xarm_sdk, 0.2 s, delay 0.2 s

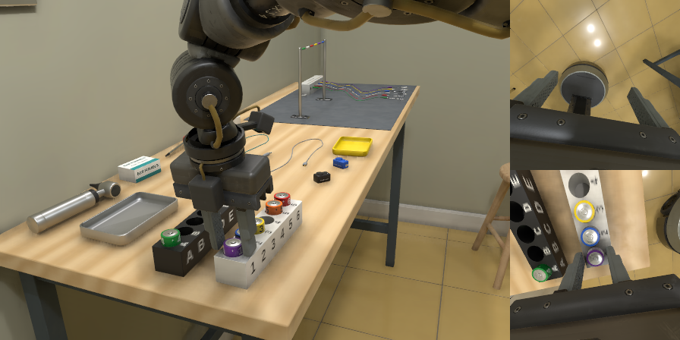R 437 -656 54, -13 -12 -98, -68 73 0, 35. L 527 -8 218, 0 0 -100, 0 -100 0, 110. Camera 581 -164 342, -32 -88 -35, -93 36 -4
right.set_servo_cartesian([437.0, -656.3, 53.8, 179.9, -10.0, -136.8])
right.set_gripper_position(271)
left.set_servo_cartesian([527.2, -8.2, 218.1, -180.0, 0.1, 0.0])
left.set_gripper_position(850)

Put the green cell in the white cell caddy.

right.set_servo_cartesian([450.2, -668.3, 84.3, 179.9, -10.0, -136.3])
right.set_gripper_position(340)
left.set_servo_cartesian([527.2, -8.2, 218.1, -180.0, 0.0, 0.0])
